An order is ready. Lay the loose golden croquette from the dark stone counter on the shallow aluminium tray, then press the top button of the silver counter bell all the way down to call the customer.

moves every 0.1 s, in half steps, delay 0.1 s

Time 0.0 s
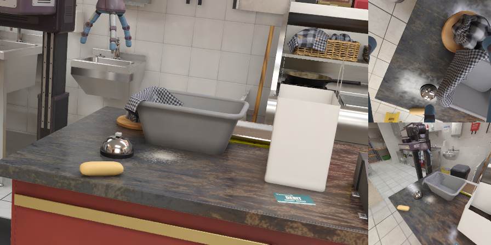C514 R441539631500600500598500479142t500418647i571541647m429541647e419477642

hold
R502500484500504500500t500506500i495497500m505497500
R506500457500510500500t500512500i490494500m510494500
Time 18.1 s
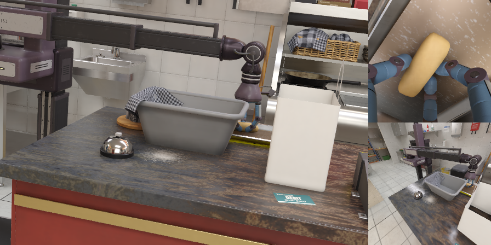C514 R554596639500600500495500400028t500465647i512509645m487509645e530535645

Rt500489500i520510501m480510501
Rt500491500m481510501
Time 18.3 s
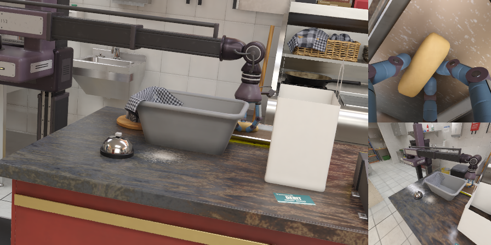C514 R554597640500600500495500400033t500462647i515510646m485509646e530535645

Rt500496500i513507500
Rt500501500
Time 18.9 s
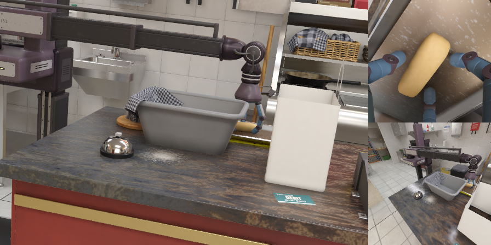C514 R554596640500600500495500400064t500457647i533519646m466519647e530535645

Ri501500500
hold
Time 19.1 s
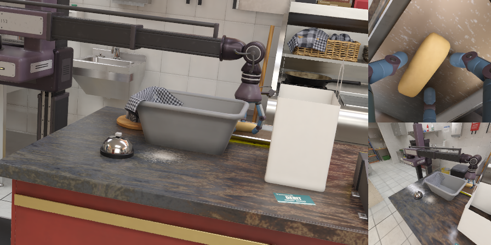C514 R554596640500600500495500400063t500459647i533519646m466520647e530535645

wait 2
R500492500e500492500
R500480500e500480500
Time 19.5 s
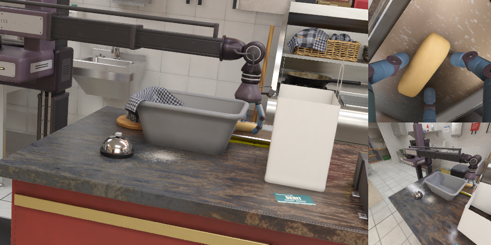C514 R554596640500600500495500400062t500461647i534519646m466520647e530535645

R500464500e500464500
R498448499e499454502
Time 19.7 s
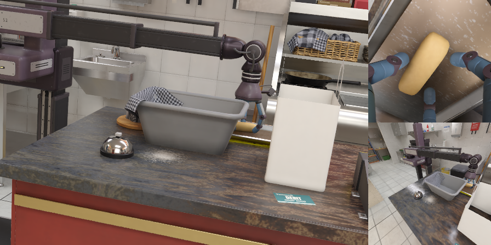C514 R555594640500600500495500400062t500461647i534519646m466520647e530532645

R498434499e499444502
R498428499e499442502
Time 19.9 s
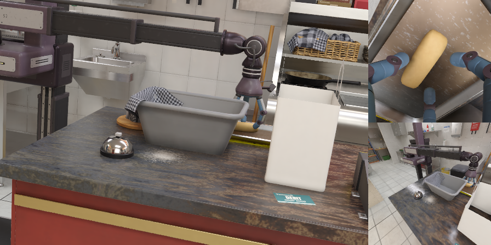C514 R554590640500600500495500400062t500461647i534519646m466520647e530528645

R500426500e500440500
R500426500e500440500
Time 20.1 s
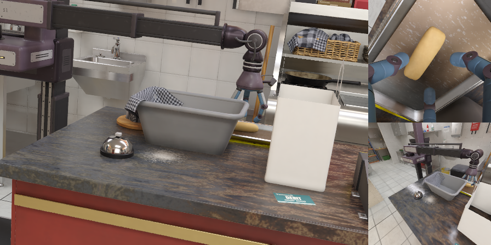C514 R554586639500600500495500400062t500461647i534519646m466520647e530525645

R500428500e500442500
R500426500e500442500
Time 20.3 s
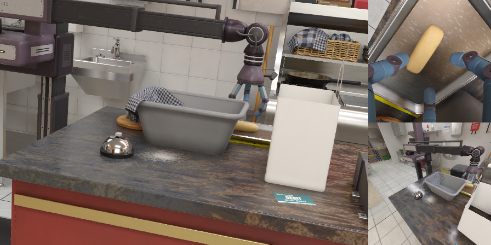C514 R554581640500600500495500400062t500461647i534519646m466520647e530520645

R500426500e499442502
R500426500e499442502
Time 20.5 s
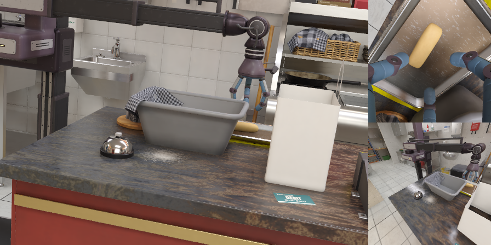C514 R554576640500600500495500400062t500461647i534519646m466520647e530515645

R500426500e499442502
R500426500e499442502
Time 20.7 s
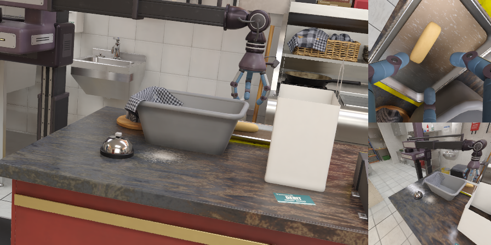C514 R554571640500600500495500400062t500461647i534519646m466520647e530510645

R500428500e499442502
R498436499e499442502
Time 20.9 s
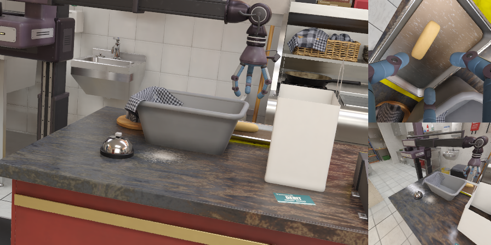C514 R555566640500600500495500400062t500461647i534519646m466520647e530505645

R498448499e499450502
hold
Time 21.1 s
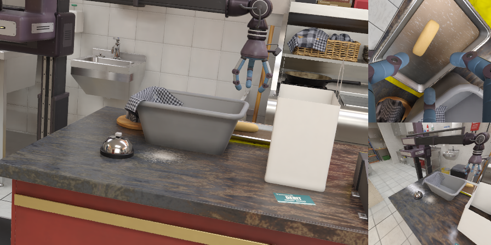C514 R554561640500600500495500400062t500461647i534519646m466520647e530500645

R500486500
hold
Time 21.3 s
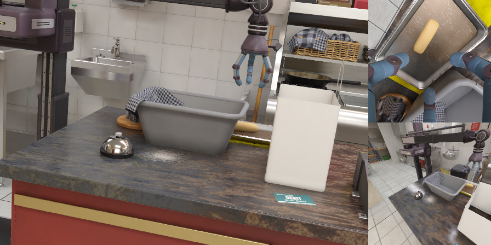C514 R554558639500600500495500400062t500461647i534519646m466520647e530497645

hold
hold
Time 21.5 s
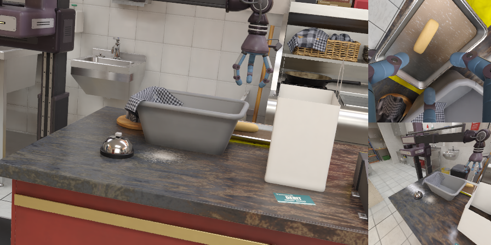C514 R555558640500600500495500400062t500461647i534519646m466520647e530497645

R479498483500508500500t500502500i499500500m502499500
R458498465500516500500t500505500i496498500m505497500
R431498439500526500500t500505500
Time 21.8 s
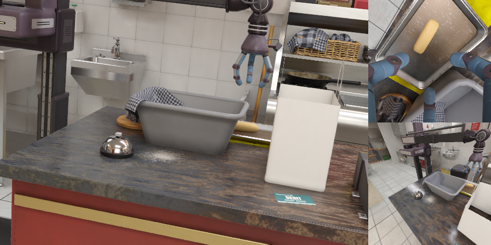C514 R554558639500600500495500400062t500461647i534519646m466519647e530497645

R413498424500532500500t500505500i496498500m505497500
R402500415500536500500t500505500i496498500m505497500
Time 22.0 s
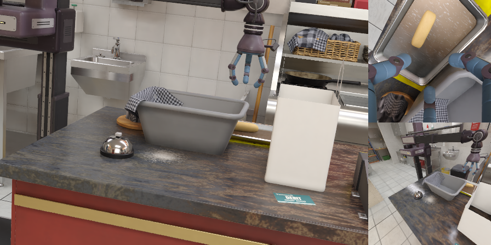C514 R549558635500600500488500401055t500465647i531518646m470518647e525496641

R397500411500538500500t500505500i496498500m504497500
R396500409500538500500t500505500i496498500m505497500
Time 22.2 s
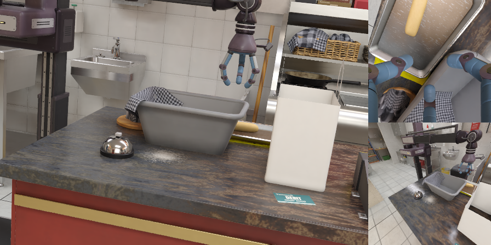C514 R541558628500600500478500402050t500467647i529517646m472516647e518496635

R396500409500538500500t500505500i496498500m505497500
R396500409500540500500t500505500i496498500m505498500
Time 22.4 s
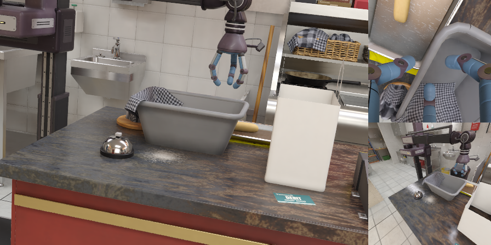C514 R531558619500600500465500406043t500471647i527515646m475514647e505496626

R397500411499540502500t500505500i497498500m505498500
R397500411499540502500t500505500i497498500m505498500
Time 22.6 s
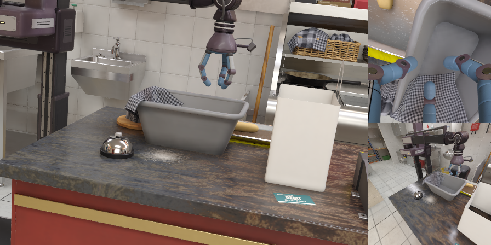C514 R522558611500600501455501411037t500474647i524514646m478513647e497496619

R397500410499538502500t500505500i497498500m504497500
R396500409500538500500t500505500i497498501m504497500
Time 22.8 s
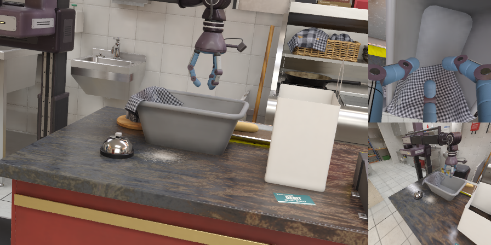C514 R516558606500600500447500415033t500476647i523514646m480512647e493496616

R397500410500538500500t500505500i497498500m505497500
R397500410498540499500t500505500i496498500m505497500
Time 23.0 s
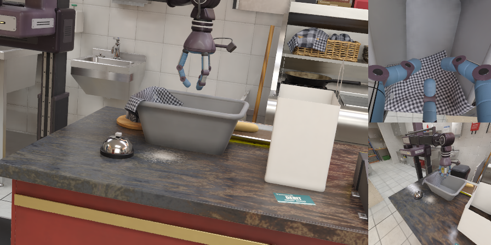C514 R508558599500600500439500421028t500479647i522513646m482510647e485496610

R397500410498540499500t500505500i495497500m505497500
R396500409499540502500t500505500m505497500
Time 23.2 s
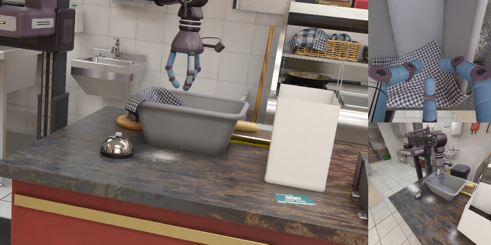C514 R499558591500600501430500428022t500483647i520512647m485509647e477496603

R395500411499538502500t500505500i496497500m505497500
R397500411499538502500t500505500i495497500m505497500
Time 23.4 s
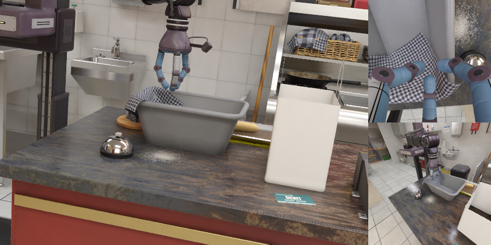C514 R491558584500600500422500437016t500486647i517510647m488507647e470496597

R399500412500538500500t500505500i495497500m505497500
R402500414500538500500t500505500i495497500m505497500
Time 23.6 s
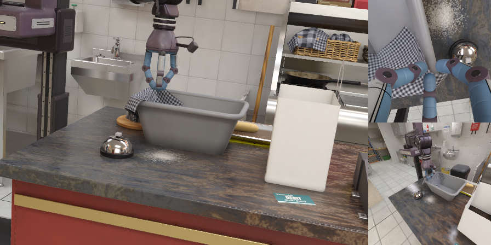C514 R482558576500600500416500446010t500489647i515508647m491505647e462496591

R408500420500534500500t500505500i495497500m505497500
R423500432500528500500t500505500i495497500m504498499
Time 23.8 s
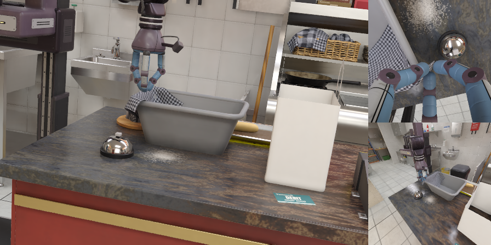C514 R474558569500600500411500455004t500491647i512507647m493504647e455496585

R440500449500522500500i495497500
R463500469i495497499
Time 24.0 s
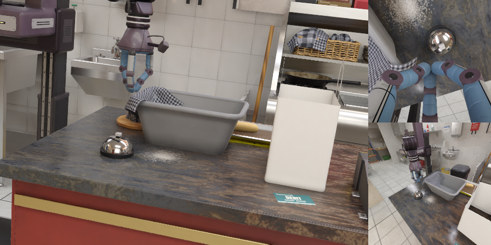C514 R466558562500600501406500465000t500493648i509505647m494504648e446496578

R480500484499508502500t500504498i497498498m505496497
Rt500505497i496498497m506495496
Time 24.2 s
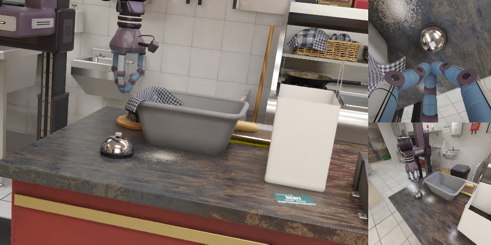C514 R463558560500600501405500468000t500493648i508505648m494505648e445496576

Ri496498497
Rt500506497i495497497m507495496
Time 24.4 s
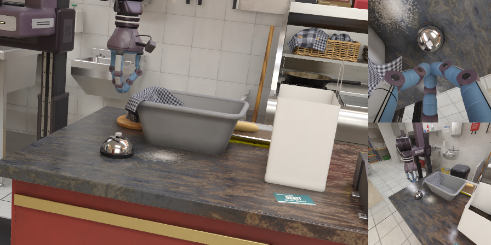C514 R462558559500600500405500470000t500494648i508504647m494505648e444496576

hold
R500504500i495497497
R500514500t500505497e499514502
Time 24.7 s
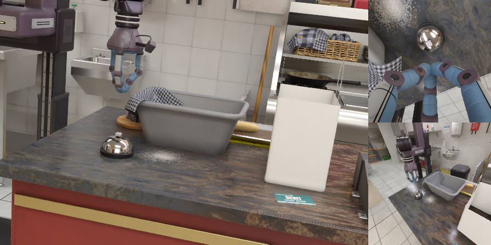C514 R462558559499600500405500470000t500494647i508504647m494505648e444496576

R500532500m506496496e497532501
R500550500e497546501
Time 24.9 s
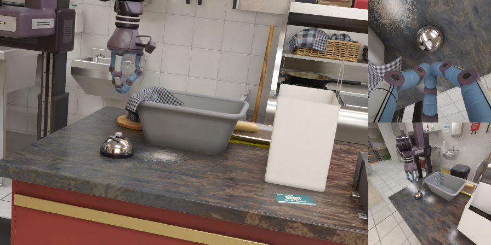C514 R462559559499600500405499470000t500494647i508504647m494505648e444497576

R500566500e497556501
R500570500t500504498e497560501
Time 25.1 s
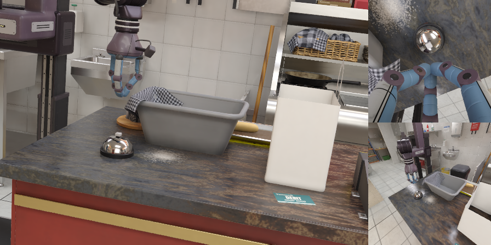C514 R462562559499600500405500470000t500494647i508504647m495505648e444500576

R500572500e497560501
R500570500e497560501
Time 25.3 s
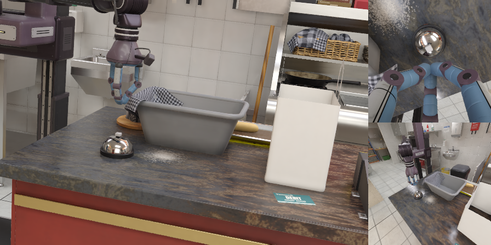C514 R462567559499600500405500470000t500494647i508504647m495505648e444505576

R500572500e497558501
R500572500e497558501
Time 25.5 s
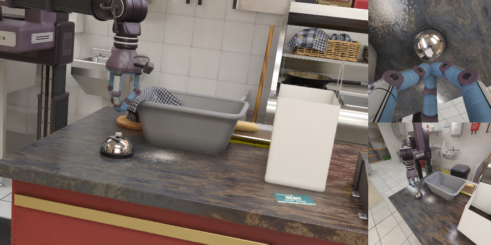C514 R462572559499600500405500470000t500494647i508504647m495505648e444510576

R500564500m505497497e497558501
R500550500e497550501
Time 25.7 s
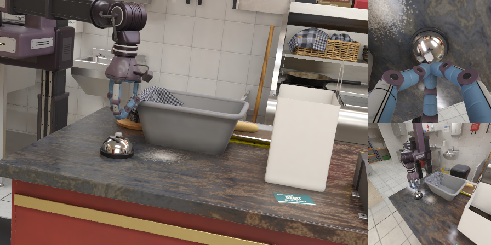C514 R462578559499600500405500470000t500494647i508504647m495505648e444518576

hold
hold
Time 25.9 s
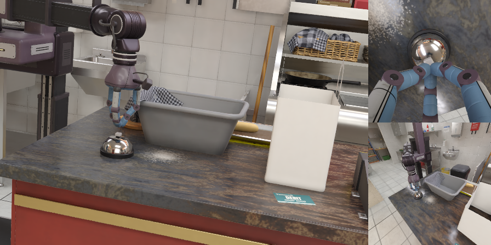C514 R462582559499600500405500470000t500494647i508504647m494505648e444520576

Rt500503498
hold
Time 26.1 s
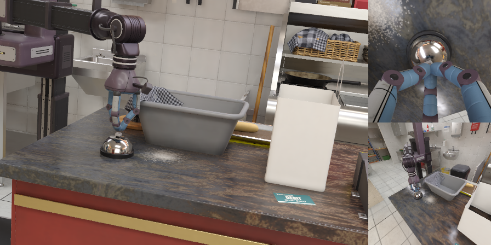C514 R462583559499600500405500470000t500494647i508504647m494505648e444522576

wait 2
R500502500t500504498
hold
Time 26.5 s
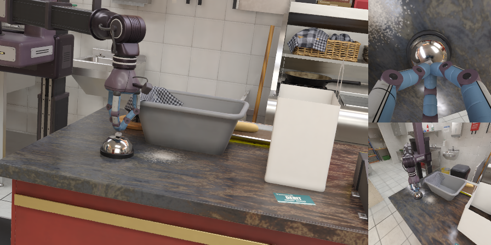C514 R462583559499600500405500470000t500493647i508504646m494505647e444522576

R500504500
R500506500
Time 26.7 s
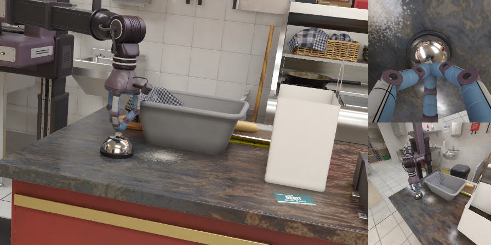C514 R462584559499600500405500470000t500493647i508504646m494505647e444522576

R498508499
R498510499t500503498
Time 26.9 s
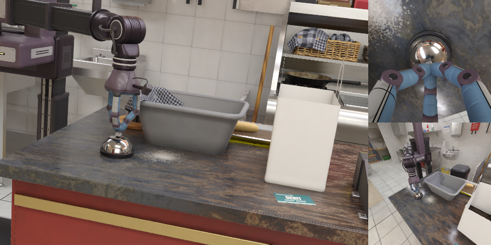C514 R462584559499600500405499470000t500493647i508504646m494505647e444522576

R498510499m505498497
R500512500
